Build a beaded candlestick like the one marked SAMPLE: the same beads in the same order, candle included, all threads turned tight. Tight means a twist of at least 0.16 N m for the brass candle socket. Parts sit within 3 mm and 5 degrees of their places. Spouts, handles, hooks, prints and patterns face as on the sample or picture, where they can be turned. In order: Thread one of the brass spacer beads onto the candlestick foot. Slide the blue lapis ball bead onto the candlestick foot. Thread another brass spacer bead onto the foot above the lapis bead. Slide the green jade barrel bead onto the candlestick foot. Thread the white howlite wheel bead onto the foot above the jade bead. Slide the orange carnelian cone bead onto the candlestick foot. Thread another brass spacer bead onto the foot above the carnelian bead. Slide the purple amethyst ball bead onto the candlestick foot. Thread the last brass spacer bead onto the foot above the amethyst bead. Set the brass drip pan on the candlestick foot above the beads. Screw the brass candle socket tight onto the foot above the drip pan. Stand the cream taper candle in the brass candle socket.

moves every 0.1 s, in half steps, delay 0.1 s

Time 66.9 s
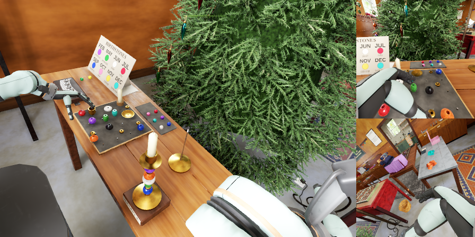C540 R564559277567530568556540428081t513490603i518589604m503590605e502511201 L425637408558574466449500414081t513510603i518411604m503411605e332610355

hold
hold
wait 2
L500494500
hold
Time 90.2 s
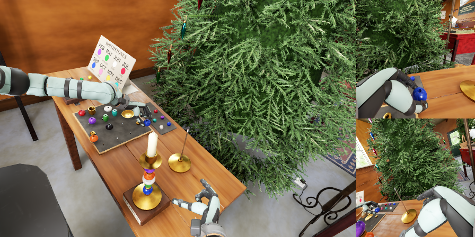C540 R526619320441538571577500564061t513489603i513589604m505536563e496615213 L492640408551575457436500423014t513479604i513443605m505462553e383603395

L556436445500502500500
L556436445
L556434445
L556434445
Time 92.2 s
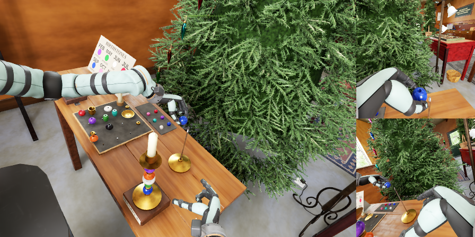C540 R527619320441538571577500564061t513489603i513589604m505536563e496615212 L521610381550575457435500424014t513479604i513443605m505462553e412598391

L508498492
L514500487
L519502482
L516500483e518496493
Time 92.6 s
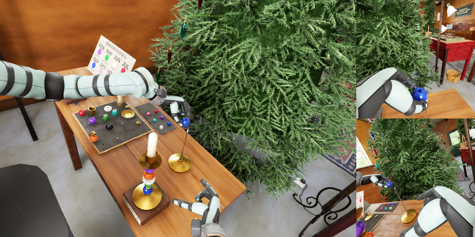C540 R527619320441538571577500564061t513489603i513589604m505536563e496615212 L524610378550575457435500424014t513479604i513443605m505462553e416599389

L509498489e512494497
L502502494
L498504499
L497506501
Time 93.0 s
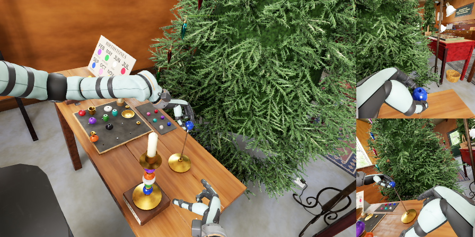C540 R527619320441538571577500564061t513489603i513589604m505536563e496615212 L526611377550575457435500424014t513479604i513443605m505462553e417598388

L497506501
L496506498
L496506498
hold
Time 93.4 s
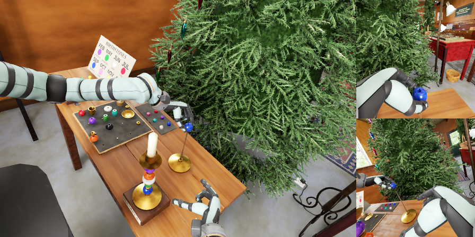C540 R527619320441538571577500564061t513489603i513589604m505536563e496615212 L526614377550575457435500424014t513479604i513443605m505462553e416599388

hold
hold
L497506501
L497518501
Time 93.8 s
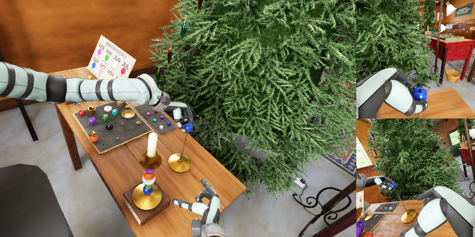C540 R527619320441538571577500564061t513489603i513589604m505536563e496615212 L526614377550575457435500424014t513479604i513443605m505462553e416599388

L496536500
L496552500
L498564499
L496574498t499493499
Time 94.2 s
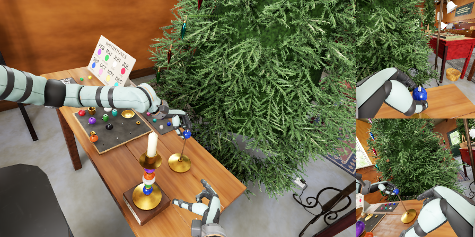C540 R527619320441538571577500564061t513489603i513589604m505536563e496615212 L526626377550575457435500424014t513479604i513443605m505462553e415604385

L496576500
L496576500e498518484
L496572498e501514483
L496564500e503514482
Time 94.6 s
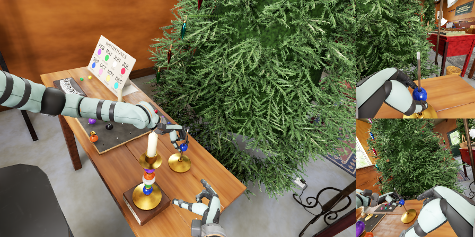C540 R527619320441538571577500564061t513489603i513589604m505536563e496615212 L526643377550575457435500424014t512479605i513443605m505462553e414608381

L496548500e504510484
L496534500e505506489
L497520501e505504493
L497510501e504502495
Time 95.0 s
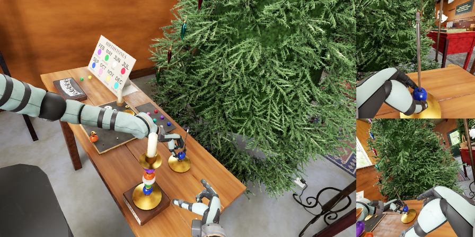C540 R527619320441538571577500564061t513489603i513589604m505536563e496615212 L526651377550575457435500424014t512479605i513443605m505462553e415609378

L496502500e503500499
Le502498501
hold
hold
Lt501494499i501507499
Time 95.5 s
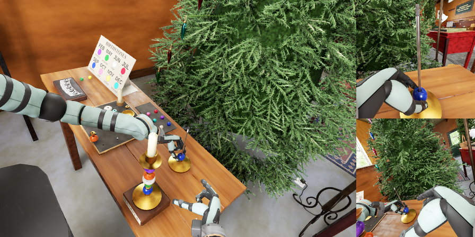C540 R527619320441538571577500564061t513489603i513589604m505536563e496615212 L526653377550575457435500424014t512479605i513443605m505462553e415610378

Lt500502501i500498501m500500501
Lt500515502i499483502m500501504
Lt500527500i500475500m500501507
L498498499t501528498i501475497m500501507
Li501485496m500500505
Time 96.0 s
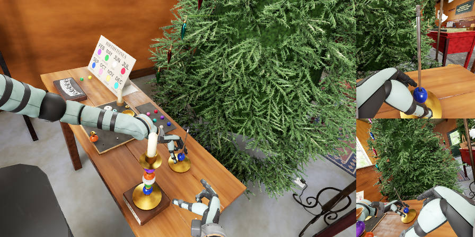C540 R526619320441538571577500564061t513489603i513589604m505536563e496615212 L526653377550575457435500424043t512498606i512422607m505464558e415610378

Lm500500503
Lt500503499
hold
Li500496499
hold
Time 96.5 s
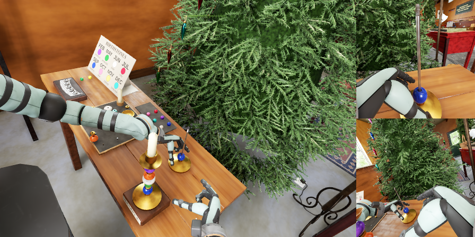C540 R527619320441538571577500564061t513489603i513589604m505536563e496615212 L526653377550575457435500424059t513510603i513415605m505464562e415610378

hold
hold
L491492507t500496501i500501500
L481488514t500491500i500507501
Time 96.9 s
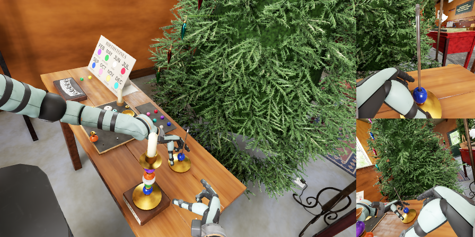C540 R527619320441538571577500564061t513489603i513589604m505536563e496615212 L526653377550575457435500424060t513510603i513412604m505464562e414610378

L468484525502498501500t500487495i500512494
L455478540502496501500t500486488i500510490
L442476554501492503500t500489487i500507487
L434478563502488505500t500490491i500507490
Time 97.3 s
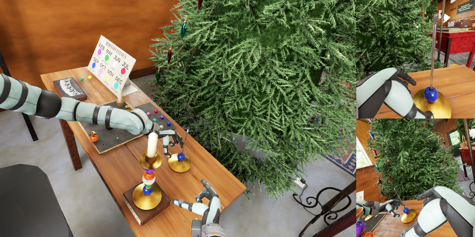C540 R527619320441538571577500564061t513489603i513589604m505536563e496615212 L518649384551576459437500422036t513494597i513427599m505464562e405610384

L431478566504486506500t500490496i500510495e442488534
L430482568504486506500t500497500i500501499
L430492568503486508500t500497499i501504498m500500499
L430498568503484508500t500497500i500505500m500500501
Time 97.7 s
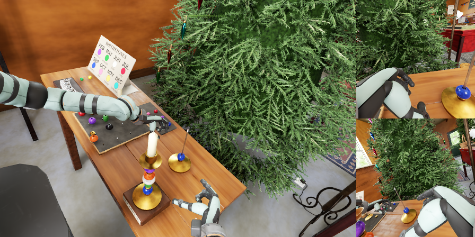C540 R526619320441538571577500564061t513489603i513589604m505536563e496615212 L503646399551579466445500416024t513485591i513434592m505464562e392607390

L431510566506484507500
L431520566506486507500i500503500
L433528565503486508500t500502499i500502499m500500499
L437532562504484506500t500499499i500504499m500500498
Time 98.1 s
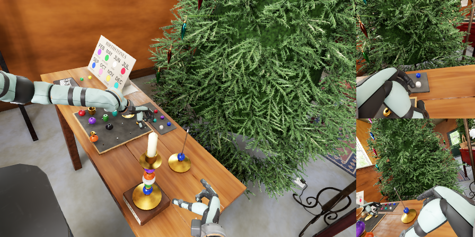C540 R526619320441538571577500564061t513489603i513589604m505536563e496615213 L488649415550583475455500411018t513482591i514439592m505464563e382606392

L445530553504486506500t500501500i500500501m500500499e472494504
L453524543504490506500t500499500i500501500
L468516530503492503500i500498500m500500501
L481508518
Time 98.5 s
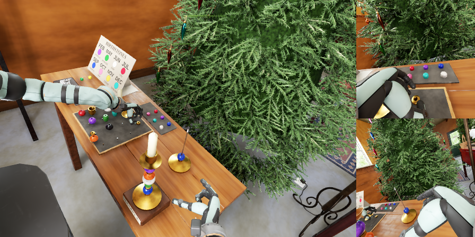C540 R526619320441538571577500564061t513489603i513589604m505536563e496615213 L477656426548585481464500407018t513482590i514441592m505464562e376605392

L491502507
hold
hold
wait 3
L501496498
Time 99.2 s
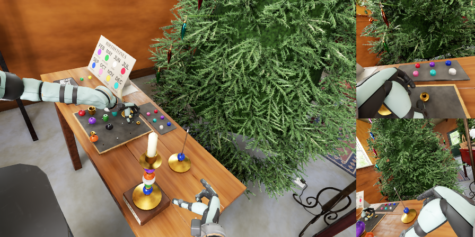C540 R526619320441538571577500564061t513489603i513589604m505536563e496615213 L475657428549586482465500406018t513482590i514439591m505464562e376605392

hold
hold
hold
L503504497
L507514494
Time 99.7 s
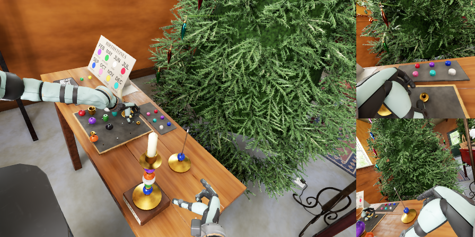C540 R526619320441538571577500564061t513489603i513589604m505536563e496615213 L476657427549585482465500406018t513482590i514439591m505464562e377606392

L509518493
L511518494t501498500i500503500
L509516495501498503500t501495500i500505500
L506510496
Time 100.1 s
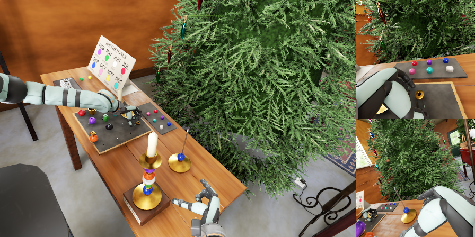C540 R526619320441538571577500564061t513489603i513589604m505536563e496615213 L478661426549585482465500406018t514482590i514440591m505464562e379607391

L503504497500500500500i501505500
Li500505500
Lt500498500
Lt500498500i500505500
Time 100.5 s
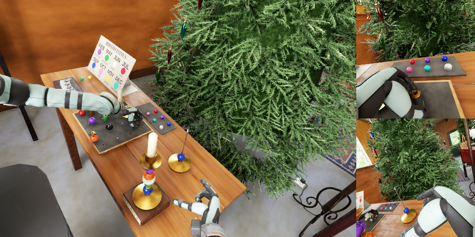C540 R526619320441538571577500564061t513489603i513589604m505536563e496615213 L479663426548586482465500406009t515477590i515447591m505464562e381608390

Lt500499500i500501500
Li501502499m500500499
Lt500497499i501503498m500500497
hold
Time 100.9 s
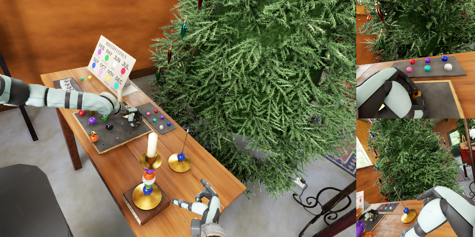C540 R526619320441538571577500564061t513489603i513589604m505536563e496615213 L479663426548586482465500406008t515476590i515448591m505464562e381608390

L498498499t500496499i500505499m500500497
L498488499m500500497
L501474498
L512456488t500498499i501502499m500500497
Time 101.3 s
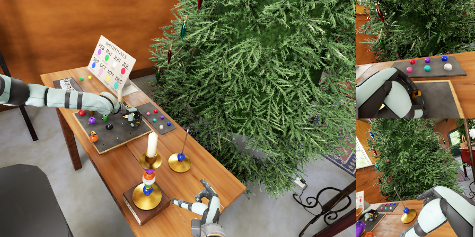C540 R526619320441538571577500564061t513489603i513589604m505536563e496615213 L479661426548586482465500406007t515476590i515449592m505464558e380608390

L525444472500504500500
L540438452500506500500i500502499m500499499
L554438438500506500500m500500501e533498503
L560438434500506500500e545498502
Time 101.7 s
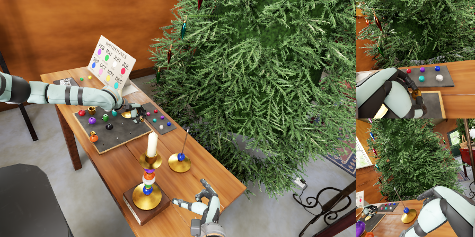C540 R526619320441538571577500564061t513489603i513589604m505536563e496615213 L486650418547586481463500407007t515475590i515448592m505463556e384607391

L561438433500508500500e551498498
L560436434500508500500
L559438434500508500500
L559438434499508497500
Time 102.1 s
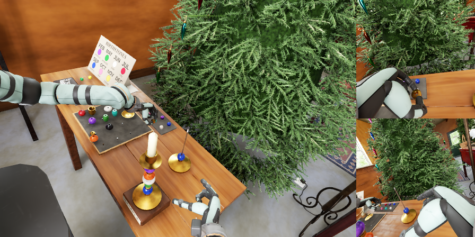C540 R527619320441538571577500564061t513489603i513589604m505536563e496615213 L500637404546586479458500409007t515475590i515448592m505464557e397607390

L559438434498508499500
L561438433500508500500
L559438434500506500500e572478485
L551444441500506500500
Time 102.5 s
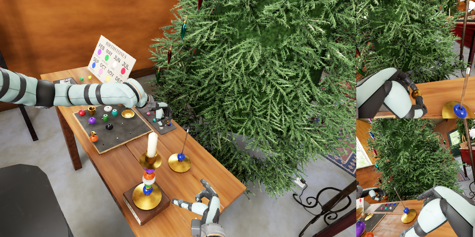C540 R526619320441538571577500564061t513489603i513589604m505536563e496615212 L513624389545586476453500412007t515475590i515448592m505464557e412604387

L544452451501506498500
L530464465
L516476478498502499500
L506488492
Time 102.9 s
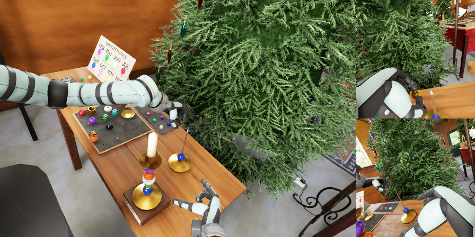C540 R527619320441538571577500564061t513489603i513589604m505536563e496615212 L522615380544586474450500413007t515475590i515448592m505464557e421600384

hold
hold
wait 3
L496498500
L495498502
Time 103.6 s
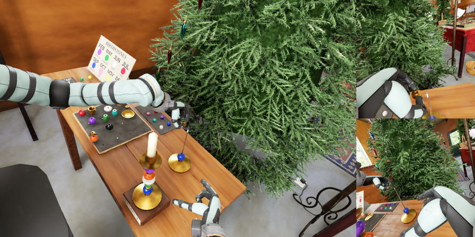C540 R527619320441538571577500564061t513489603i513589604m505536563e496615212 L523614379544586474450500414007t515475590i515448592m505464557e421600384

Lt499499499
hold
hold
L507498494
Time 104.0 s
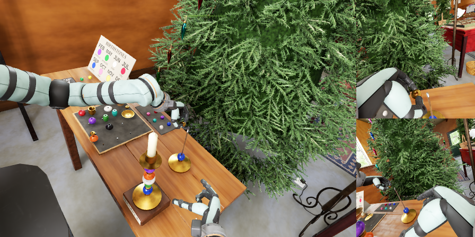C540 R527619320441538571577500564061t513489603i513589604m505536563e496615212 L523615379544586474450500414007t514475590i515448592m505464557e421600384

L516498487502500501500
L519500486
L516500487
L508500491
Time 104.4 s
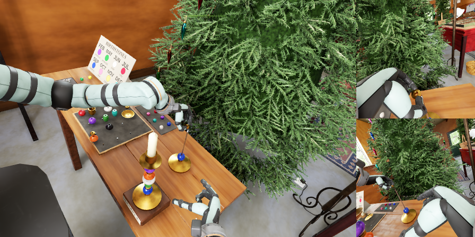C540 R527619320441538571577500564061t513489603i513589604m505536563e496615212 L527615377544586474450500414007t514475590i515448592m505464557e425599381

L501502498
L497502501
L496502500
L496504500
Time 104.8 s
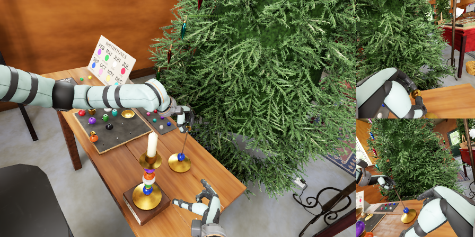C540 R527619320441538571577500564061t513489603i513589604m505536563e496615212 L527616376544586474450500414007t514475590i515448592m505464557e425600381

L497504501
L498504499
L498504499
L496502500
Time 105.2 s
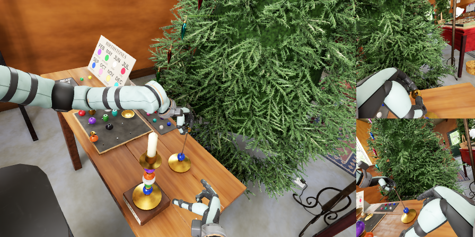C540 R527619320441538571577500564061t513489603i513589604m505536563e496615212 L528618376544586474450500414007t514475590i515448592m505464557e425600381

hold
hold
hold
L498506499
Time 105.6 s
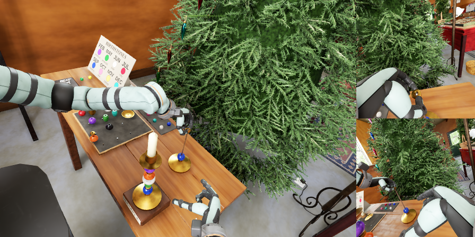C540 R527619320441538571577500564061t513489603i513589604m505536563e496615212 L527618376544586474450500414007t514475590i515448592m505464557e425600381

L498518499t501500500i501503498
L496538500
L496556498e490512498
L496568498t500499500
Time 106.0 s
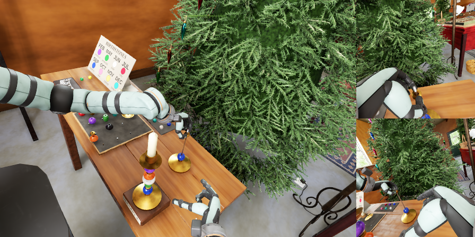C540 R527619320441538571577500564061t513489603i513589604m505536563e496615212 L528627376544586474450500414007t515475590i515448591m505464557e423602380

L496574498i500504498
L496576498m500499499
L496570498t500498499i501505498
L496554498t500497499m500499498
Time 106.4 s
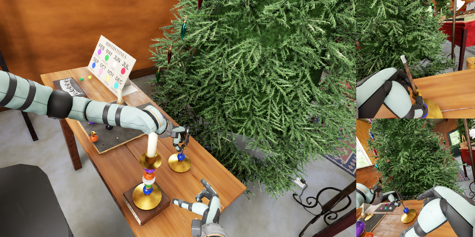C540 R527619320441538571577500564061t513489603i513589604m505536563e496615212 L528641376544586474450500414007t515475590i515448591m505463556e422606377

L496538498t500498499i501504498
L496524498t500499500i500501499m500501500
L496512498t500501500i500499500m500501501
L496504500t500502500
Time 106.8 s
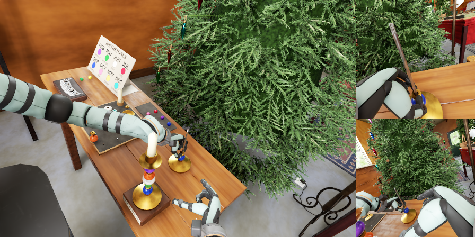C540 R527619320441538571577500564061t513489603i513589604m505536563e496615212 L528650376544586474450500414007t515475590i515448591m505463555e422608375

Lt500501500
L491494505t500501500i499500500
L483486508t499504500i499496499
L472478514t498510501i498488499m500500503e477498523
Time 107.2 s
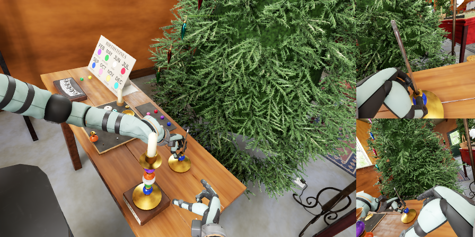C540 R527619320441538571577500564061t513489603i513589604m505536563e496615212 L526649377544586474450500414010t515477590i515446591m505463556e420608376

L466474518t498511501i498486500m500500505
L471476516i499490500m500500505
L480484511
L490490504i500499500m500500502
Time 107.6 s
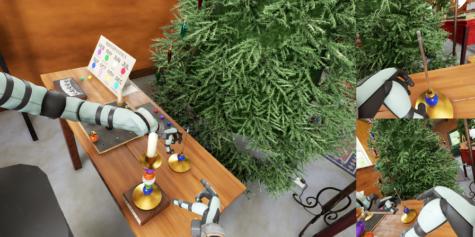C540 R526619320441538571577500564061t513489603i513589604m505536563e496615212 L520645381544586474450500414027t513488591i513433591m505463561e415608380

L496494500
hold
hold
hold
Lt500502503i499498505
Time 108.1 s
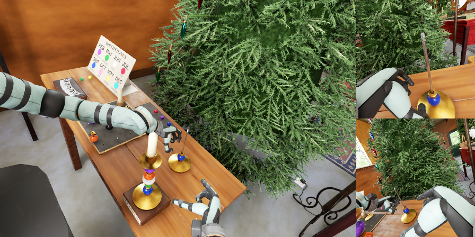C540 R527619320441538571577500564061t513489603i513589604m505536563e496615212 L520644381544586474450500414028t513488591i513433591m505464562e414608380

Lt501507509i499491511
Lt503515512i500483512
Lt500519509i501483507
Lt499515504
Li500496500
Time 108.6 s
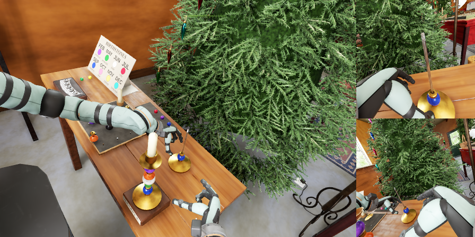C540 R527619320441538571577500564061t513489603i513589604m505536563e496615212 L520644381544586474450500414055t514506604i513413604m505464562e414608380

Li500499500
Lt499501500
L496498500t499496501i500503501
L490494504t500490501i500509501
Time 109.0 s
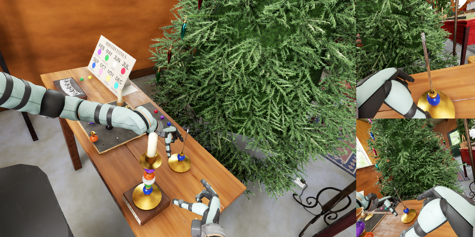C540 R527619320441538571577500564061t513489603i513589604m505536563e496615212 L520644381544586474450500414061t513510603i513411604m505464562e414608380

L480490511t500487501i500511501
L463486521i500512500
L446484529499498497500t500492500i500512500
L427494539499494497500i500512500e430504527
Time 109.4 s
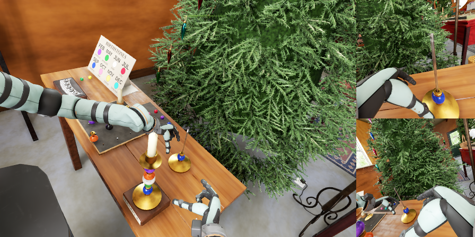C540 R527619320441538571577500564061t513489603i513589604m505536563e496615212 L514643384544586475450500414040t513497607i513425605m505464562e407609384

L416504545499490497500t500497498i500505500e417504526
L411508547498490495500t500493499i500504500
L411510547498490495500t500499500i500503500
L411510547498488495500t500495500i500508499m500500498
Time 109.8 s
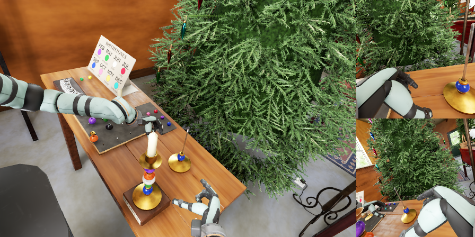C540 R526619320441538571577500564061t513489603i513589604m505536563e496615212 L497644394549584477456501410030t513491604i513434605m505464562e387610388

L412510548498488495500i500501500m500500501
L412510548499488497500i500502500m500500501e416484508
L411510547499488497500t500493500i500504500m500500499
L411510545498490495500t500498500i500498500m499500500
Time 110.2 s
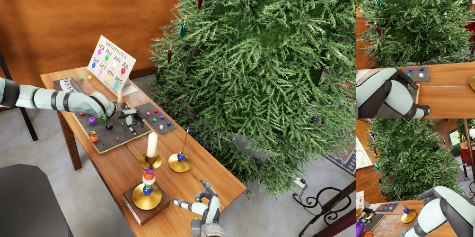C540 R526619320441538571577500564061t513489603i513589604m505536563e496615213 L477646404553582480464501407024t513487604i513438605m505464562e368607389

L413510546498490495500
L412512548500488496500m500500501
L411510545500488496500e431470493
L412510543497488497500
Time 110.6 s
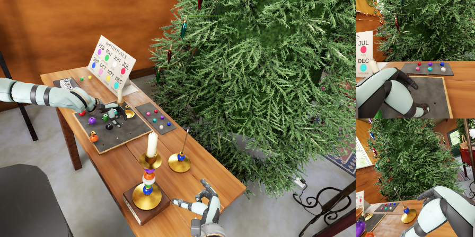C540 R526619320441538571577500564061t513489603i513589604m505536563e496615213 L458649415558580484472501404023t513486604i513436605m505464562e352602387

L416510545497488497500
L425508540500490496500
L437506532501492498500
L456502523501494498500
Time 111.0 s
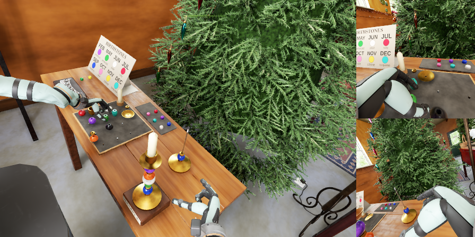C540 R526619320441538571577500564061t513489603i513589604m505536563e496615213 L441651424561578487480500402024t513486604i513436605m505464562e341596385

L475500513
L490500504500498500500
L496498500
hold
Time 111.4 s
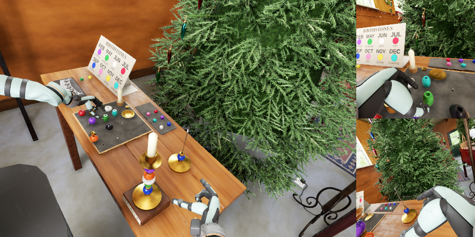C540 R526619320441538571577500564061t513489603i513589604m505536563e496615213 L436652427562577489482500402024t513486604i513436605m505464562e339595384

hold
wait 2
L502496496
hold
hold
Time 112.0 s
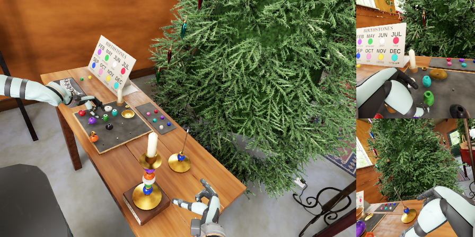C540 R526619320441538571577500564061t513489603i513589604m505536563e496615213 L436652427562578489482500402024t513486604i513436605m505464562e339595384

L501498498
hold
hold
L503502497
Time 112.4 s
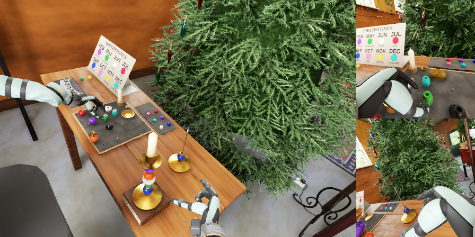C540 R526619320441538571577500564061t513489603i513589604m505536563e496615213 L436652427562578489482500402024t513486604i513436605m505464562e339595384

L510510496
L515516495
L517516496t500497500i500502500
L514514497t500495500i500505500
